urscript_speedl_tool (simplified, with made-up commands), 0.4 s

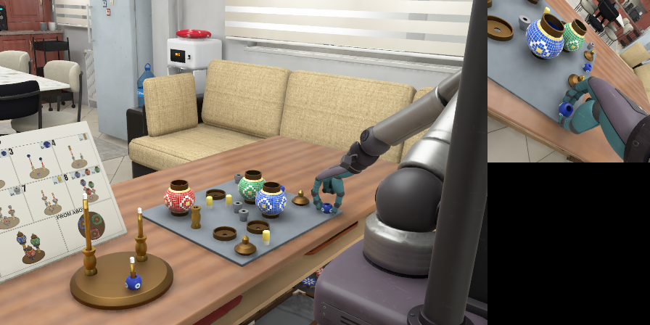R 245 539 1263, 0 100 0, -78 0 63, 29, tips 15 24 125, 24 68 126, 6 69 126, -10 40 66, -22 39 59. Base. Camera 566, 1 31 95, 100 -2 0

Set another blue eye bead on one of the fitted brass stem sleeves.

speedl(in_tool([0.000, 0.000, 0.000, 0.00, 0.00, 0.00]), a=5)
rq_move(226)
set_thumb([0.003, 0.025, -0.007])
set_index([-0.001, -0.010, -0.004])
set_middle([0.000, -0.009, -0.004])
set_ring([0.000, 0.000, -0.008])
set_little([0.002, 0.000, -0.003])
set_base([0.000, 0.000, 0.000])
